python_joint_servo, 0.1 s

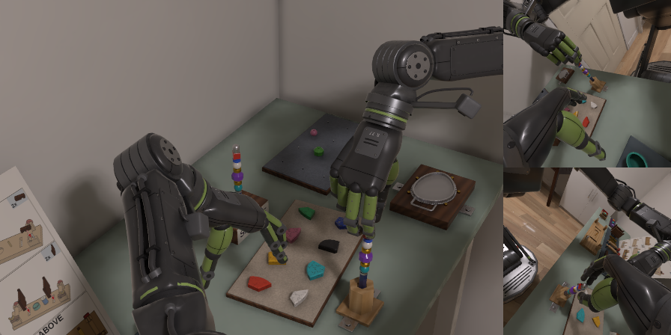R joints 100 43 -89 105 121 -66 -37, 409 -72 173, 0 0 -100, -11 99 0, 21, tips 15 29 124, 24 65 125, 6 65 126, -10 40 66, -21 39 59. L joints 86 24 -72 64 116 -93 -72, 517 81 137, -2 0 -100, 42 91 -1, 96, tips 15 12 123, 21 -106 124, 4 -106 125, -13 -107 122, -28 -104 102. Torso joints 332. Base. Camera 52 590 789, 54 -62 -57, -77 -64 -3
right.servo_j([1.751, 0.757, -1.547, 1.833, 2.113, -1.148, -0.652])
right.gripper.move(0.021)
right.move_thumb(0.015, 0.029, 0.124)
right.move_index(0.024, 0.065, 0.125)
right.move_middle(0.006, 0.065, 0.126)
right.move_ring(-0.010, 0.040, 0.066)
right.move_little(-0.021, 0.039, 0.059)
left.servo_j([1.496, 0.419, -1.264, 1.112, 2.022, -1.617, -1.250])
left.gripper.move(0.096)
left.move_thumb(0.015, 0.012, 0.123)
left.move_index(0.021, -0.106, 0.124)
left.move_middle(0.004, -0.106, 0.125)
left.move_ring(-0.013, -0.107, 0.122)
left.move_little(-0.028, -0.104, 0.102)
torso.move(0.332)
base.move(0.000, 0.000, 0.000)

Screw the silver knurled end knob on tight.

right.servo_j([1.750, 0.754, -1.545, 1.827, 2.118, -1.155, -0.664])
left.servo_j([1.496, 0.418, -1.264, 1.111, 2.022, -1.617, -1.251])
